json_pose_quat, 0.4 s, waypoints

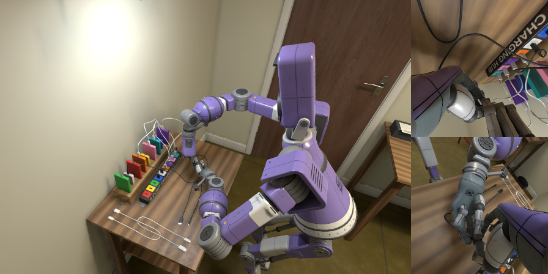R 519 -25 120, 15 -30 -94, -39 86 -33, 0, tips 18 37 106, 21 55 108, 7 45 63, -10 43 56. L 502 -27 124, 73 -55 40, -18 41 89, 3, tips 15 -37 124, 24 -55 125, 6 -55 126, -10 -42 56. Base. Camera 176 797 1049, 24 -71 -66, -92 -38 8
{"right": {"position": [0.519, -0.025, 0.120], "rotation": [0.040, -0.211, 0.963, -0.165], "gripper": 0.000, "thumb": [0.018, 0.037, 0.106], "index": [0.021, 0.055, 0.108], "middle": [0.007, 0.045, 0.063], "ring": [-0.010, 0.043, 0.056]}, "left": {"position": [0.502, -0.027, 0.124], "rotation": [0.785, 0.459, 0.297, 0.290], "gripper": 0.003, "thumb": [0.015, -0.037, 0.124], "index": [0.024, -0.055, 0.125], "middle": [0.006, -0.055, 0.126], "ring": [-0.010, -0.042, 0.056]}, "base": [0.000, 0.000, 0.000]}

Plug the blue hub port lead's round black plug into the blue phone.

{"right": {"rotation": [0.040, -0.208, 0.963, -0.164], "gripper": 0.004, "thumb": [0.017, 0.033, 0.106], "index": [0.018, 0.059, 0.109], "middle": [0.007, 0.044, 0.063]}, "left": {"rotation": [0.785, 0.462, 0.297, 0.289], "gripper": 0.000, "thumb": [0.017, -0.057, 0.117], "index": [0.022, -0.047, 0.122], "middle": [0.005, -0.044, 0.120], "ring": [-0.010, -0.043, 0.056]}}
